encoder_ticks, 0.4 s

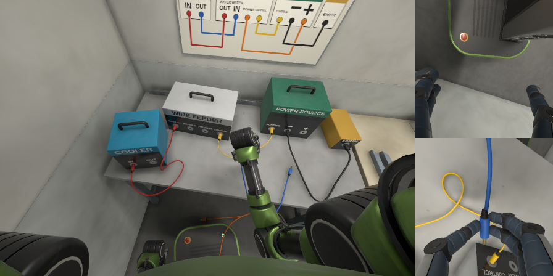R joints -8 -5 121 -33 -103 -104, 446 -209 982, 10 14 -98, -25 96 12, 9, tips 0 -12 144, 12 15 146, -12 13 147. L joints -11 -35 80 7 -85 8, 36 215 653, -1 0 -100, -100 0 1, 126, tips 0 75 145, 12 -74 147, -12 -74 147. Torso joints 729. Base. Head -7 57. Camera 100 -8 1722, 54 -6 -84, -12 -99 0
1954,1991,3424,1669,881,861,9,0,-12,144,12,15,146,-12,13,147,1922,1647,2962,2129,1076,2136,126,0,75,145,12,-74,147,-12,-74,147,729,0,0,2048,1971,2700

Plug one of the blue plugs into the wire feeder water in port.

1837,2090,3318,1672,802,1048,0,0,16,129,12,-8,135,-12,-13,134,1922,1647,2962,2129,1076,2136,126,0,75,145,12,-74,147,-12,-74,147,730,0,0,2048,1971,2700
